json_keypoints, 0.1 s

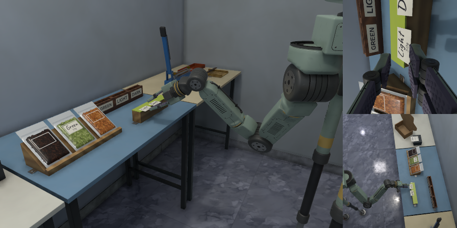R 774 -168 95, 82 -17 -55, -53 11 -84, 24. Base. Camera 377 769 484, 29 -87 -40, -95 -32 0
{"arm": {"points": [675.9, -147.6, 160.2, 786.1, -170.8, 113.2, 762.6, -166.0, 76.3]}, "base": [0.0, 0.0, 0.000]}

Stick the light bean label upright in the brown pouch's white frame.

{"arm": {"points": [672.8, -152.7, 156.3, 782.9, -176.0, 109.1, 759.3, -171.1, 72.3]}, "base": [0.0, -0.1, 0.000]}
